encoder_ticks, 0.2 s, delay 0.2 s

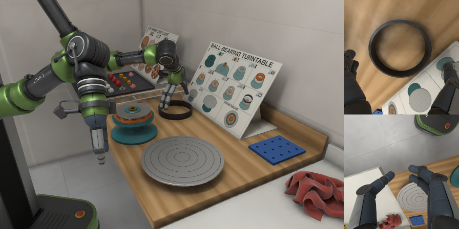R joints -1 11 111 -36 -101 -129, 533 -280 151, 0 0 -100, -42 91 0, 29, tips 0 -24 146, 12 23 147, -12 23 147. L joints -1 22 79 -36 -85 -113, 626 273 51, 0 -1 -100, 38 92 -1, 126, tips 0 95 132, 12 -94 133, -12 -94 134. Torso joints 662. Base. Camera 793 -778 522, -15 88 -45, 98 17 0
2041,2178,3313,1633,900,585,29,0,-24,146,12,23,147,-12,23,147,2034,2293,2951,1633,1081,760,126,0,95,132,12,-94,133,-12,-94,134,662,0,0,2048

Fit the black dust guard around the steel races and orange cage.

2041,2178,3312,1633,900,585,30,0,-24,146,12,23,147,-12,23,147,2031,2291,2933,1631,1095,773,126,0,95,132,12,-95,133,-12,-94,133,662,0,0,2048
